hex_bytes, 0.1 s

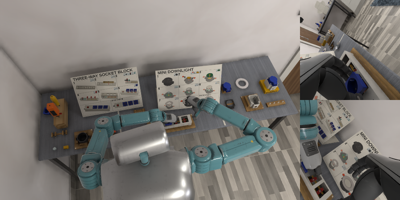R 187 1264 654, 0 100 0, -46 0 89, 67, tips 15 6 124, 21 88 125, 4 88 125. L 55 1417 648, -11 96 27, -98 -7 -17, 41, tips 15 -17 124, 21 -73 125, 4 -75 125. Base. Camera 1498, -4 87 49, 100 4 0

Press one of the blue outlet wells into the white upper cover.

8008008008008008004DA8008008008008008008008008007FD800809800800800B91800800800800800800800800800800800800
